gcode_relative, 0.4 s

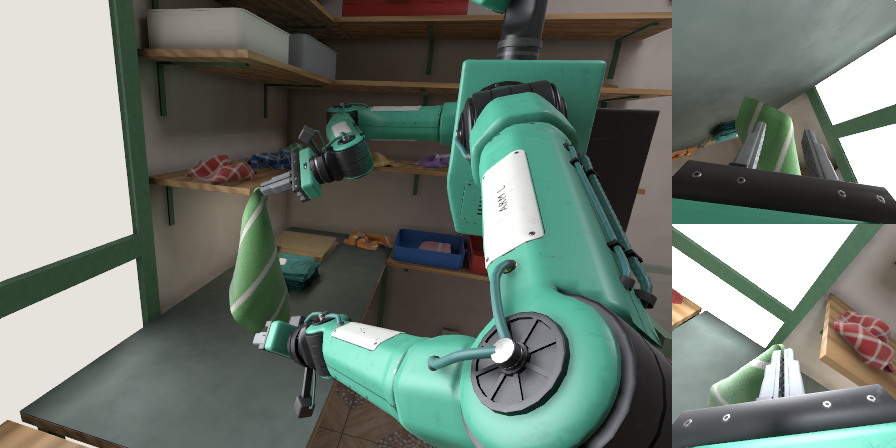R 533 87 1221, 91 12 -40, 36 -70 61, 3. L 424 276 966, 73 -48 -48, 68 54 50, 45. Base. Camera 141 830 1387, 28 -92 -28, -95 -30 5

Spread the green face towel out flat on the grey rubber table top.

T1 G91 G1 X0.0 Y-2.7 Z0.9 A-10.7 B-0.7 C4.4 S3.3
